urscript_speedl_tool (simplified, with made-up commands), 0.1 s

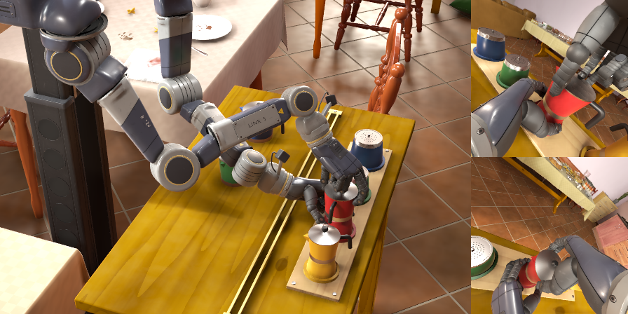R 239 1034 1297, 1 100 0, 82 0 -57, 64, tips 15 6 124, 24 85 125, 7 86 126, -10 43 55, -22 42 51. L 239 1116 1302, 54 48 -70, -79 0 -61, 57, tips 14 -8 124, 24 -79 125, 7 -81 125, -10 -43 56, -22 -42 51. Base. Camera 1159, 0 59 81, 100 0 0

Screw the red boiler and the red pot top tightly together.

right: speedl(in_tool([0.002, 0.003, 0.002, 0.00, -0.01, 1.94]), a=5)
right: rq_move(124)
right: set_thumb([0.000, 0.000, 0.000])
right: set_index([0.000, 0.000, 0.000])
right: set_middle([0.000, 0.000, 0.000])
right: set_ring([0.000, 0.000, 0.000])
right: set_little([0.000, 0.000, 0.000])
left: speedl(in_tool([0.000, 0.000, 0.000, 0.00, 0.00, 0.00]), a=5)
left: rq_move(143)
left: set_thumb([0.000, 0.000, 0.000])
left: set_index([0.000, 0.000, 0.000])
left: set_middle([0.000, 0.000, 0.000])
left: set_ring([0.000, 0.000, 0.000])
left: set_little([0.000, 0.000, 0.000])
set_base([0.000, 0.000, 0.00])
